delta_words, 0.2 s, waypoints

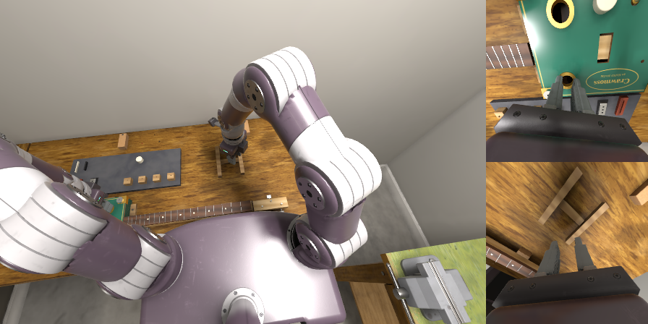R -30 677 389, 0 100 0, 49 0 87, 31. L -472 711 208, 1 100 0, -99 1 13, 19. Base. Camera 785, 0 88 48, 100 0 0

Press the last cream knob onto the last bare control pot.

L right 2 up 18 away 11 cw 2 B500500500
